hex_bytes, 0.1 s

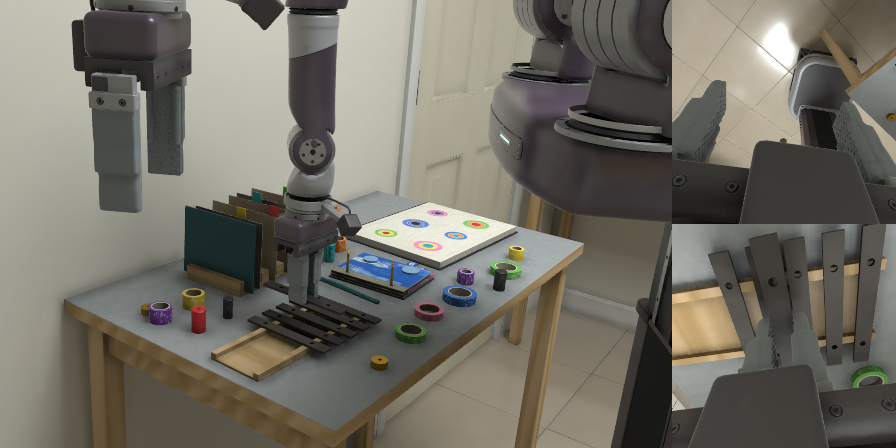R -21 451 1007, 0 100 0, 59 0 81, 17. L -138 155 546, 0 100 0, 8 0 100, 94. Base. Camera 515, 2 32 95, 100 -6 0

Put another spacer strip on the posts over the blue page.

8209647BD80E7EF7EDFFF8008067FE800800800000800800800
